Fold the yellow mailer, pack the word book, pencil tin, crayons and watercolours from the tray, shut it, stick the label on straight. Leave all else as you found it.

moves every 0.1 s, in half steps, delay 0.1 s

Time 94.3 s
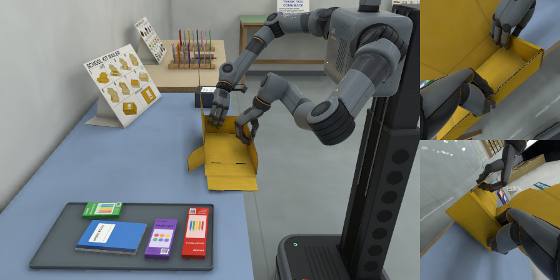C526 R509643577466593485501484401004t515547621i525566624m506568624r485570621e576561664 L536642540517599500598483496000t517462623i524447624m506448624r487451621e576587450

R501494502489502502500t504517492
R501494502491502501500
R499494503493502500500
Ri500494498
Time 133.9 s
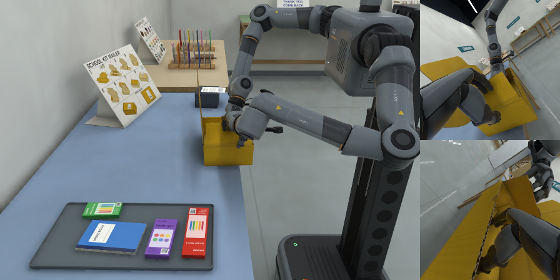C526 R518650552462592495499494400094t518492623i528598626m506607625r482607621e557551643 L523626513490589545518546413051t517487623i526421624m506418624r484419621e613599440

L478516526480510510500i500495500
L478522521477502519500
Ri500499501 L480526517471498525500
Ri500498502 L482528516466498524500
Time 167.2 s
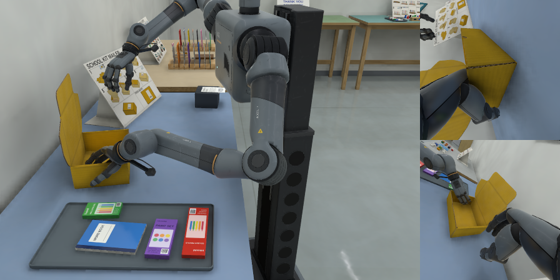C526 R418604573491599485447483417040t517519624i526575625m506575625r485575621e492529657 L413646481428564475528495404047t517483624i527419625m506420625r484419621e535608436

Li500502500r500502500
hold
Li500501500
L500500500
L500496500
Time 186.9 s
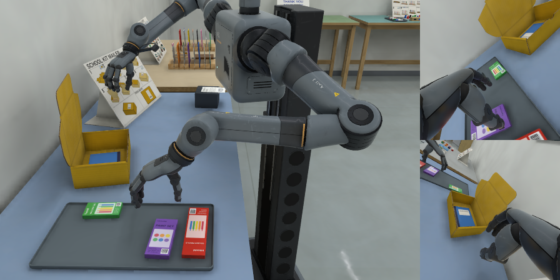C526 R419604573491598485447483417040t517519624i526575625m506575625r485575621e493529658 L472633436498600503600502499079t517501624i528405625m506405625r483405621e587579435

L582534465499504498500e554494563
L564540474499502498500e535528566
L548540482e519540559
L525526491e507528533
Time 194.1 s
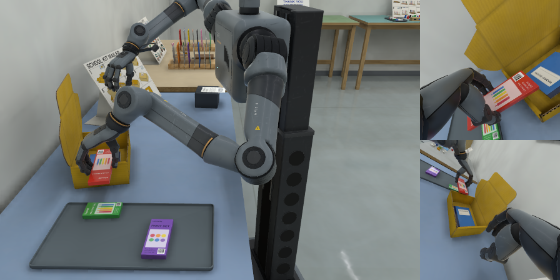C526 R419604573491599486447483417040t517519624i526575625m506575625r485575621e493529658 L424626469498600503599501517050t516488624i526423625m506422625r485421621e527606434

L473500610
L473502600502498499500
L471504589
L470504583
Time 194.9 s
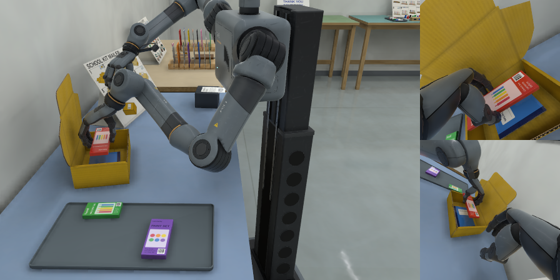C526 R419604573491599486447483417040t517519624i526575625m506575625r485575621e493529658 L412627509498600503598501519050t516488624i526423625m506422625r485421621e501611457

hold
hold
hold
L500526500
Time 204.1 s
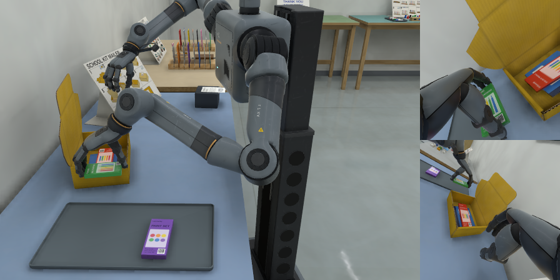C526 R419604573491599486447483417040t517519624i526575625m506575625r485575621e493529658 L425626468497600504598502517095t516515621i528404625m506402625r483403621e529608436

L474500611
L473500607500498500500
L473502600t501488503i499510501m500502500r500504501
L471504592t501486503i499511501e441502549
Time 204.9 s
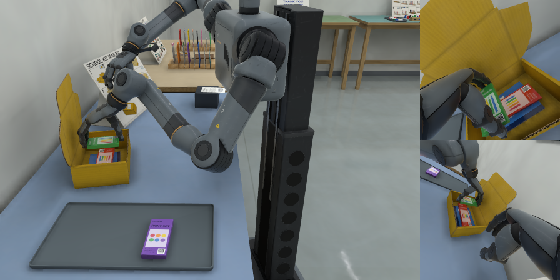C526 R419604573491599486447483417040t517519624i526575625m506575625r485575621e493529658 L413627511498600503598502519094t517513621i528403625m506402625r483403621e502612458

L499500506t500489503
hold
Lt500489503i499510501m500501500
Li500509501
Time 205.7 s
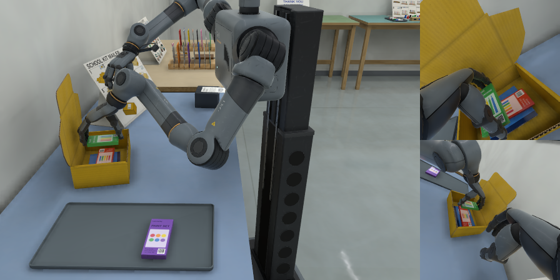C526 R419604573491598485447483417040t517519624i526575625m506575625r485575621e493529658 L412630515497600503598502519095t516515621i528404625m506403625r483404621e501612460

L502548499
L503540501
L501528502
L500524500t501490503
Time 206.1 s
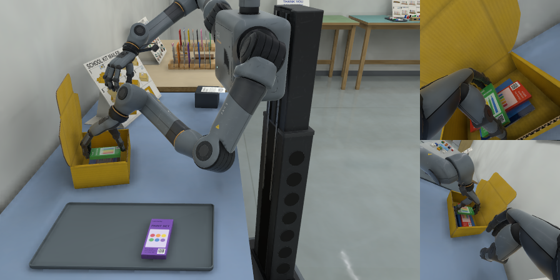C526 R419604573491599485447483417040t517519624i526575625m506575625r485575621e493529658 L412640514497600503598502519095t516515621i528404625m506403625r483404621e505614460

L500522500
L500514500
Lt500483504i499512501m500502500r500504501
Lt500480504i499513501m500503500
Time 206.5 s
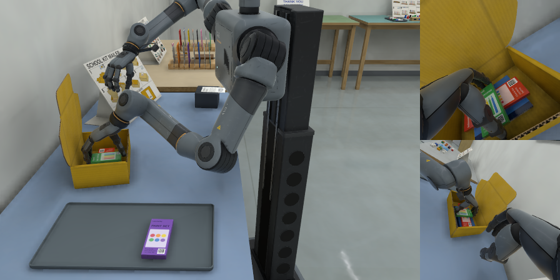C526 R419604573491599485447483417040t517519624i526575625m506575625r485575621e493529658 L412645514497600503598502519095t516515621i528404625m506403625r483404621e506615460

Lt500478505i499515501m500504500
Lt501481505i499514501r500503500
Lt501484504i499513501m500503500
L500498500t501492503i500506501m500501500r500501500
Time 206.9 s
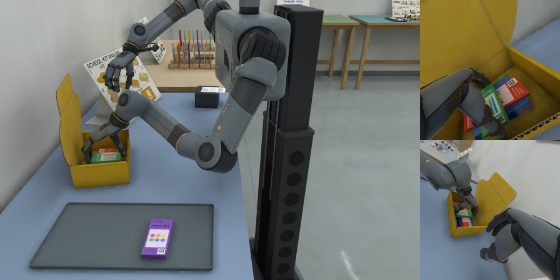C526 R419604573491599485447483417040t517519624i526575625m506575625r485575621e493529658 L412645514497600503598502519094t516515621i528405625m506403625r483404621e506615460

L500496500t500499500i500499500m500499500r500500501
L500490500t499500500r500499500
L500484500t500501500i500498500m500498500r500498500e492496495
L500470500i500498500m500497500r500497500e488494496
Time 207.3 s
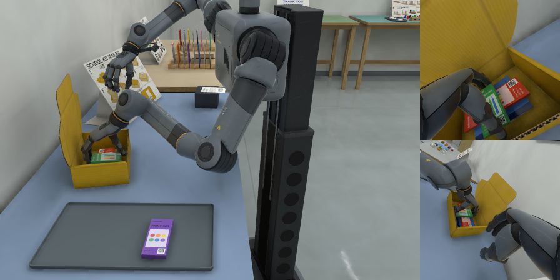C526 R419604573491599485447483417040t517519624i526575625m506575625r485575621e493529658 L412644514497600503598502519096t516516621i528403625m506403625r483403622e506615460

L502456499t501502499i500496500m500495500r500495500e486492497
L502440499t501503498i501490498m500491499r499491499
L500428500t501500500m500492499r499491499
L500440500m500494499
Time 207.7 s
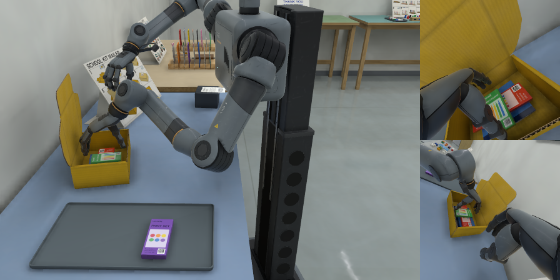C526 R419604573491598485447483417040t517519624i526575625m506575625r485575621e493529658 L412635514497600503598503520096t516517620i529397624m506397625r482397621e503613459

L500472500t500498501r500498499
Lt500498501
L500500500
hold
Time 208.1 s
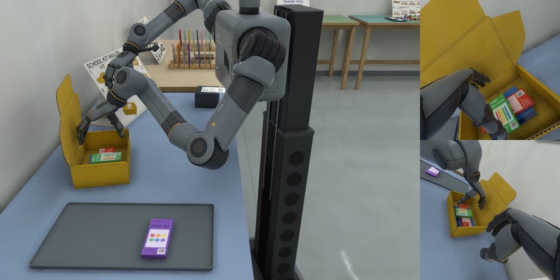C526 R419604573491599485447483417040t517519624i526575625m506575625r485575621e493529658 L412627514497600503598502519096t517516621i529392623m506391624r482392620e500612460

L510498475499500498500t500493502i499507502m500507500r500505501
L524492430498498497500t500488503i499512502m500512501r501510501
L534490398496500498500t500496501i500501500m500500501r501506501e550496437
L537490387496502498500t500491502i500502501m500500501r500504500e559492429
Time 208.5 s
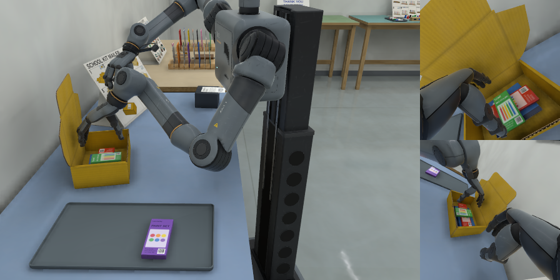C526 R419604573491598485447483417040t517519624i526575625m506575625r485575621e493529658 L414626508498600502598501520095t517510623i529399625m506398624r482397621e504612456

L535494383498502497500t500503500i500504500m500504500r500504500
L531496385498504497500t500498500m500503499r500505500
L528498387499506498500t500497500m500504500
L527500386500506500500m500501500r500501500
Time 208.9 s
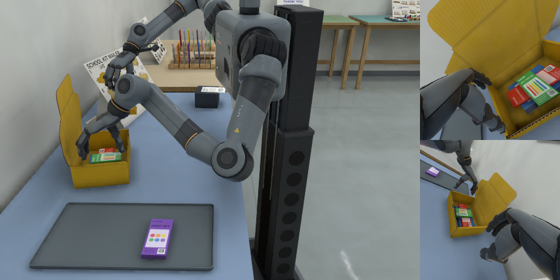C526 R419604572491598485447483417040t517519624i526575625m506575625r485575621e493529658 L422625483500600501598500518088t517507623i528404625m506400625r483403621e518610442

L532504387500506500500t500488502i500505501m500504500
L541506393500508500500t499500500i500500501m500499500
L554510402500508500500t500502500i500499500m500502500
L568516414500510500500
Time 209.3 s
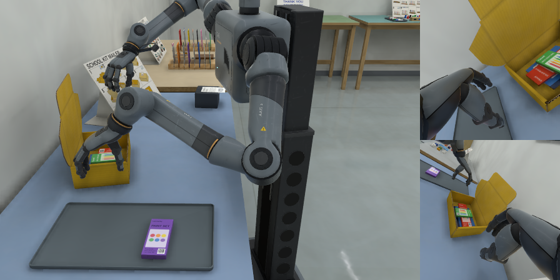C526 R419604572491598485447483417040t517519624i526575625m506575625r485575621e493529658 L429625458500600501599500512077t517498625i528407625m506403625r483404621e535605432

L581522422500510500500t500502499i500499499
L588524425501510502500
L590526426503512501500
L590528429502512499500
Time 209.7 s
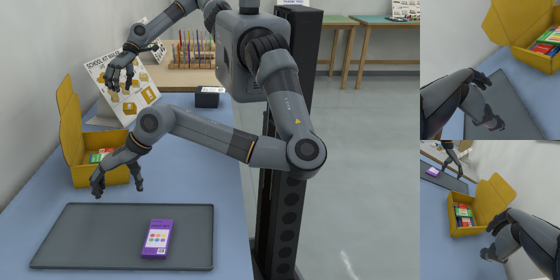C526 R419604573491598485447483417040t517519624i526575625m506575625r485575621e493529658 L446629441499600502600501504082t517502624i528405625m506404625r483404621e559598430

L582530436500510500500
L571534443500508500500
L556538455502506499500
L542544466
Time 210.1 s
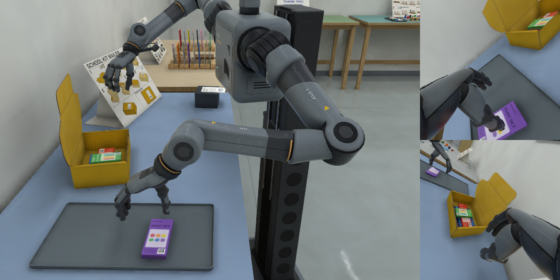C526 R419604573491598485447483417040t517519624i526575625m506575625r485575621e493529658 L464636427498600503600502495082t517503623i528405625m506404625r483404621e577591434

L528536480
L512518492
hold
L500500500
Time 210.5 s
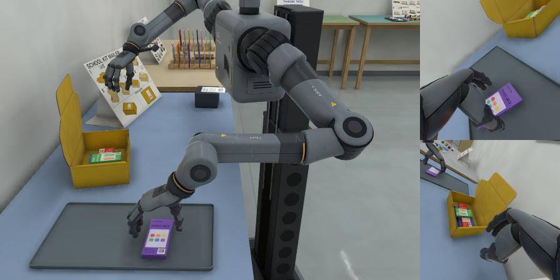C526 R419604572491599486447483417040t517519624i526575625m506575625r485575621e493529658 L470643422499600504600502494082t517503623i528405625m506404625r483404621e582590437

hold
L499502498t500498500i500501500r500504500
L495504496t500493501i500504501m500501500
L493506497500498500500t500497500i500503500m500502500r500502500
L493508497t500496500i500503500m500501500r500501500
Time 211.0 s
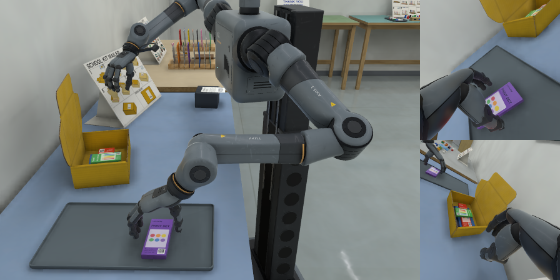C526 R419604573491599485447483417040t517519624i526575625m506575625r485575621e493529658 L470643421499600504600501494079t517500624i528406625m506404625r483407621e581590436

L496510498t500491500i500505500m500503500
L499510498t500499500i500501500m500501500
L500510500t500503500i500498500m500502500
L500510500
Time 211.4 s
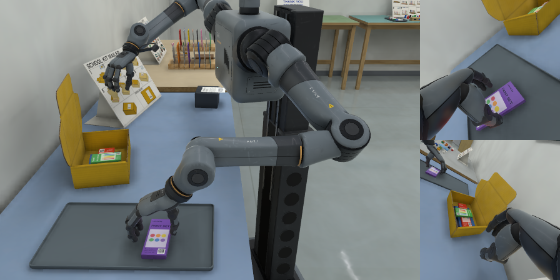C526 R419604573491599485447483417040t517519624i526575625m506575625r485575621e493529658 L469645421499600504600501495068t517493624i527411625m506407625r483408621e580591436

L500510500
L500510500
L500510500t500501500
L500510500
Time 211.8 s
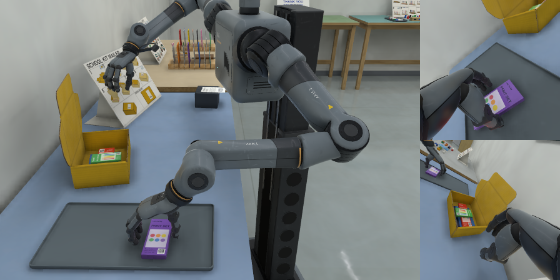C526 R419604573491599485447483417040t517519624i526575625m506575625r485575621e493529658 L469648421499600504600501495074t517498624i528408625m506407625r483408621e580591437

L500510500
L500510500
L500510500
L500500500
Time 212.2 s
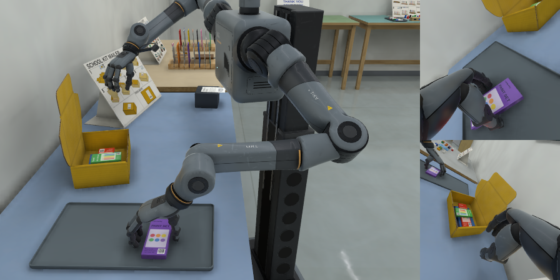C526 R419604573491599485447483417040t517519624i526575625m506575625r485575621e493529658 L468650421499600504600502495075t517499624i528408625m506408625r483408621e580592437

hold
hold
hold
hold
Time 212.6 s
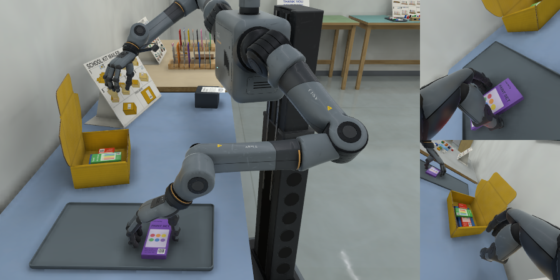C526 R419604573491599485447483417040t517519624i526575625m506575625r485575621e493529658 L468650421499600504600501495075t517499624i528408625m506408625r483408621e580592437

hold
L500502500
L500504500
hold
Lm500499500
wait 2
Lt500495500i500505500m500506500r501506500
Lt500489500i499511500m500511500r501512500
Lt500488500i499512500m500512500r501512500
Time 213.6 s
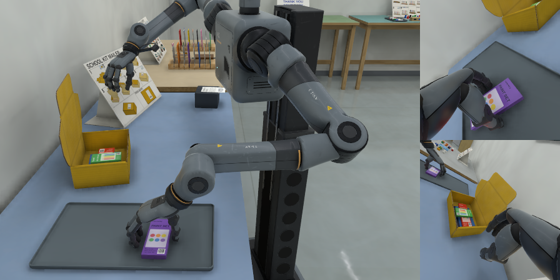C526 R419604573491598485447483417040t517519624i526575625m506575625r485575621e493529658 L468650421499600504600502495071t517498624i527411625m506410624r484411621e580592437

Lt500489500i499511500m500512500r501510500
L500504500t500489500i500505500m500505500
Lt501500500i500501500m500499500r500500501
Lt501492500i500503500m500501500r500501500
Lt501484499i499508499m500503499r500502499
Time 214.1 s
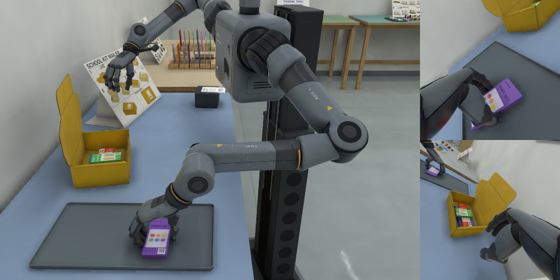C526 R419604573491598485447483417040t517519624i526575625m506575625r485575621e493529658 L469650421499600504600501495054t516491624i526421625m506421624r485421621e580592437

Lt501477498i499512498m500506499r500504499
hold
L500496500t502476497i499512498m500507499r500503500
L500484500
L499470498
L500456500t502477497
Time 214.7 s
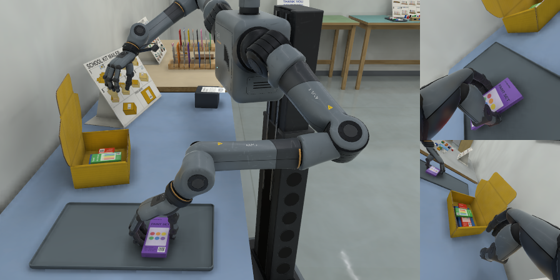C526 R419604572491599486447483417040t517519624i526575625m506575625r485575621e493529658 L469647421499600504600501495053t516490624i526422625m506421624r485421621e580592437

L486446511
L458444531500498500500
L436446548500496500500
L423454558500494500500
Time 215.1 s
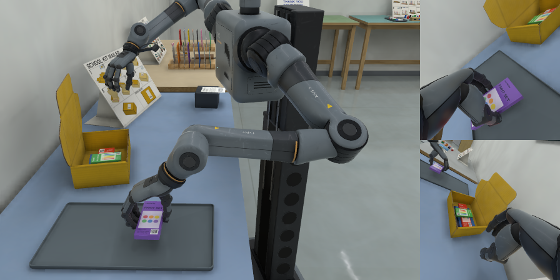C526 R419604573491598486447483417040t517519624i526575625m506575625r485575621e493529658 L463636426499600504600501496053t516490624i526422625m506421624r485421621e578590434

L418466564500490500500
L414474569500488500500
L413478572501486502500
L414478574501486502500
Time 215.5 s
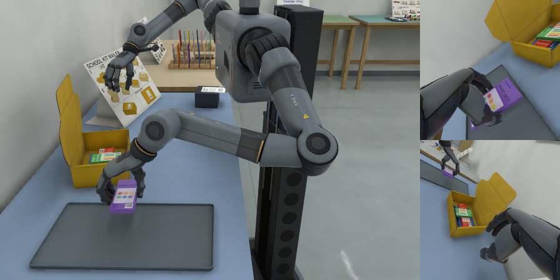C526 R419604573491599486447483417040t517519624i526575625m506575625r485575621e493529658 L445629440499600504600501504052t516490624i526422625m506421624r485421621e561596429

L420482579500486500500
L433486588500488500500
L449490599501492502500
L463494606501494502500
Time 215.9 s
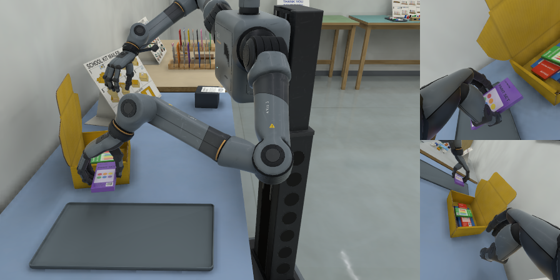C526 R418604573491599486447483417040t517519624i526575625m506575625r485575621e493529658 L429626457499600503599501515052t516490624i526421625m506421624r485421621e538603430

L471498611
L473498614499496503500
L474500611501496502500
L473500607
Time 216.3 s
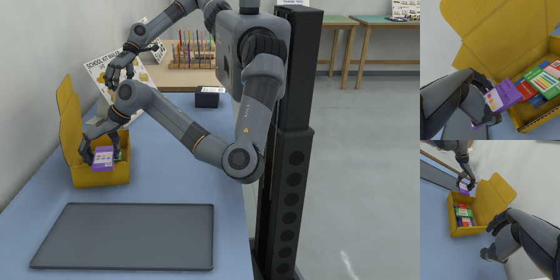C526 R419604573491599486447483417040t517519624i526575625m506575625r485575621e493529658 L422625482498600503598502518052t516490624i526422625m506421624r485421621e522609439

L472502598500498500500
L470502588
L470504580
L469506579
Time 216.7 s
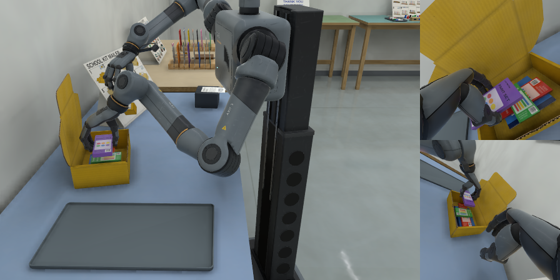C526 R419604573491599486447483417040t517519624i526575625m506575625r485575621e493529658 L415626502498600503598502520052t516490624i526421625m506421624r485421621e508612451

L476504560
L489500528
hold
hold
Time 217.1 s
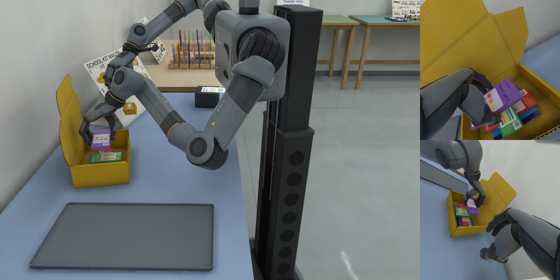C526 R418604573491598485447483417040t517519624i526575625m506575625r485575621e493529658 L411627513498600503598501520052t516490624i526421625m506421624r485421621e500611459

hold
hold
L500526500
L500550500
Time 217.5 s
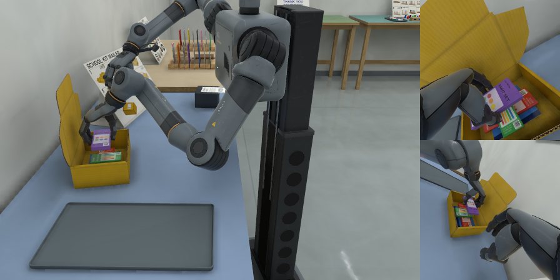C526 R419604573491599485447483417040t517519624i526575625m506575625r485575621e493529658 L411627512497600503598502520052t516490624i526421625m506421624r485421621e500611459

L502554499e515506493
L502542499
L502532499
L500524500
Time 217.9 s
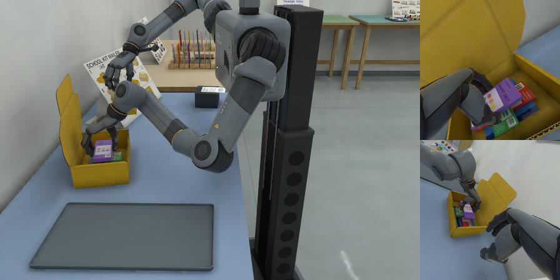C526 R419604573491599486447483417040t517519624i526575625m506575625r485575621e493529658 L412638512498600503598502520052t516490624i526421625m506421624r485421621e503613458

L500512500
hold
hold
Lt501483498i499509499m500505499
L500492500t500494500i500503500m500502500r500501500
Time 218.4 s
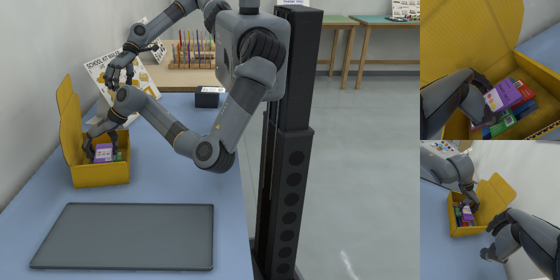C526 R419604573491599485447483417040t517519624i526575625m506575625r485575621e493529658 L412640512498600503598502520053t516490624i526421625m506421624r485421621e504613458

L500478500t500501500i500499500m500499500r500499500
L500462500t500501500i500499500r500498500
L500442500t500501500i500498500m500498500r500498500
L503430493500502500500t500502500i500498500m500497500r500497500
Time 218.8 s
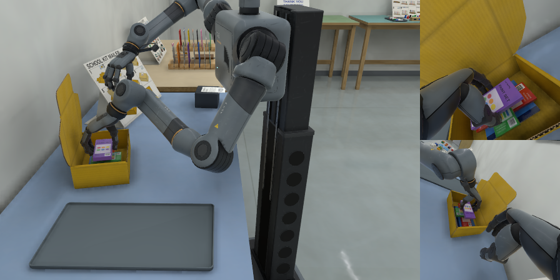C526 R419604573491599485447483417040t517519624i526575625m506575625r485575621e493529658 L412635512498600503598502520057t516493624i527420625m506420624r484420621e503613458

L512438459497518502500t500505500i501493500m500493500r499493500
L523456424493534504500t501509500i501488500m500488500r499488500
L525462413492544505500i501488500m500488500r499488500e546472412
L522460422490548506500t500504500
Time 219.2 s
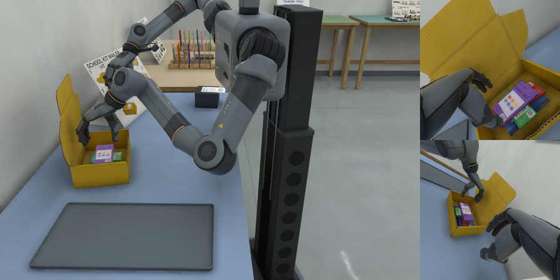C526 R419604573491598485447483417040t517519624i526575625m506575625r485575621e493529658 L415622502496600501600504502073t517500624i528410625m506410625r484410621e505610450

L516458435487552506500t500501500m500497500
L512456448483554506500
L507454455481556507500
L507454455481556507500
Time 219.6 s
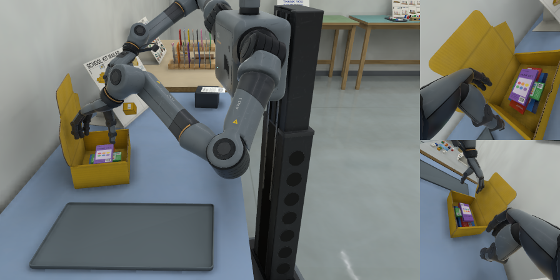C526 R419604573491598485447483417040t517519624i526575625m506575625r485575621e493529658 L418613488489599492592507463080t517502624i528405625m506405625r483405621e513601434

L508454452483556506500
L509454451483556506500
L509454454481556507500
L506456458483552506500
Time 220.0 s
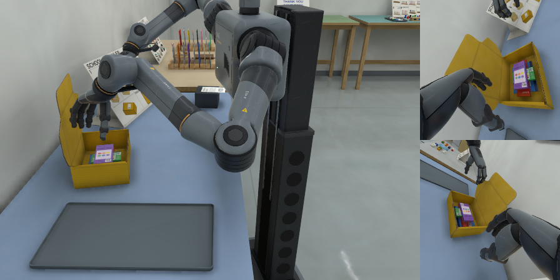C526 R419604572491599485447483417040t517519624i526575625m506575625r485575621e493529658 L419603478479597485568504427080t517502624i528405625m506405625r483405621e516590424

L504472473490532504500
L501492490497510499500
hold
L500500500500500500500
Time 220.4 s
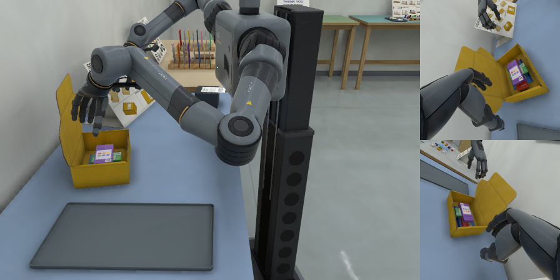C526 R419604573491599485447483417040t517519624i526575625m506575625r485575621e493529658 L420598473474595484552500415080t517502624i528405625m506405625r483405621e516583420

hold
hold
hold
R499498498
R498496497499500503500
